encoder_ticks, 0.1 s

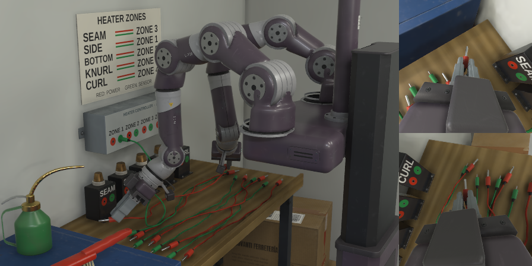R joints -18 56 33 100 67 -48 16, 414 -236 78, 37 -60 -71, -87 -49 -5, 13. L joints -8 56 39 88 54 -46 3, 472 262 63, 47 53 -71, 75 -66 0, 13. Torso joints 869. Base. Camera -485 1351 680, 52 -82 -26, -85 -53 -1
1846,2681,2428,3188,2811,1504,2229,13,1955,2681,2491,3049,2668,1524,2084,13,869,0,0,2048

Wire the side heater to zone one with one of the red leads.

1783,2637,2463,3234,2744,1487,2263,0,1946,2635,2555,3106,2584,1472,2150,0,869,0,0,2048
